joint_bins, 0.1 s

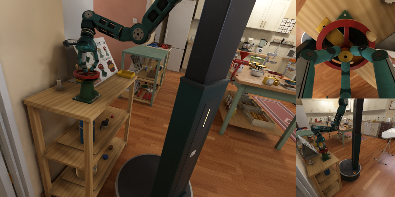R joints -35 25 78 41 -110 86, 384 296 171, 0 0 -100, 78 -63 0, 22, tips 0 -20 151, 16 10 152, -17 10 151. Torso joints 829. Base. Camera -400 632 438, 62 -65 -43, -67 -73 15

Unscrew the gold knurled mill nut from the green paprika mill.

128 128 129 128 127 128 15 128 125 129 132 130 130 125 130 129 128 128 128 128
